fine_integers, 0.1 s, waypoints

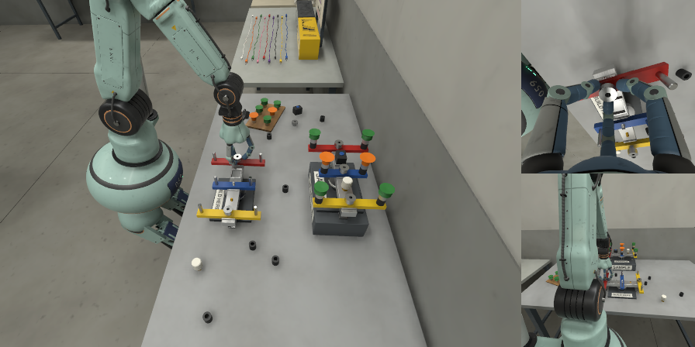R 299 -14 99, 0 0 -100, 67 -74 0, 29, tips 0 -22 147, 20 11 146, -19 12 146. Base. Camera 451 -675 723, -8 68 -73, 100 8 -3
29949,-1397,9876,29275,11323,-67,2883,0,-2231,14661,1972,1097,14648,-1916,1153,14629,0,0,0

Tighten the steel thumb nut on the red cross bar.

29957,-1436,9849,21470,22888,-40,2904,0,-2159,14656,1985,1098,14643,-1965,1066,14635,-26,-3,-1
